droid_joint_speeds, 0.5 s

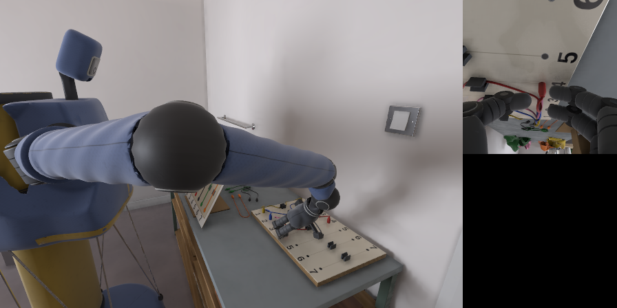R joints 108 44 -124 90 -46 42 -49, 822 -218 48, -15 57 -81, -97 -25 0, 24, tips 0 -24 159, 15 22 160, -15 22 160. Torso joints 562. Base. Camera 519 -889 566, 13 95 -29, 99 -14 -1

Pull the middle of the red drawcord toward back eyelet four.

[0.13, -0.42, -0.05, -0.24, -0.48, -0.22, -0.39, 0.84, 0.000, 0.000, 0.000, 0.000, 0.000, 0.000, 0.000, -0.013, -0.003, 0.003, 0.000, 0.000, 0.002]
